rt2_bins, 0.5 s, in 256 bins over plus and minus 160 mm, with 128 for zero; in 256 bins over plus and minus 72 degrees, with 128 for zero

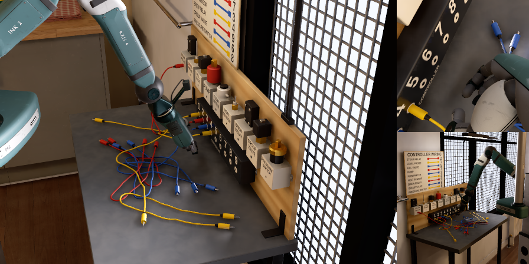R 527 316 75, 19 77 -61, 40 -62 -67, 11, tips 17 29 106, 18 66 108, 6 44 71. Base. Camera 722 -908 808, -12 86 -50, 99 14 0

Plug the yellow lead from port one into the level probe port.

0 109 53 122 96 114 175 227 128 128 128 128 128 128 128 128 129 128 128 128
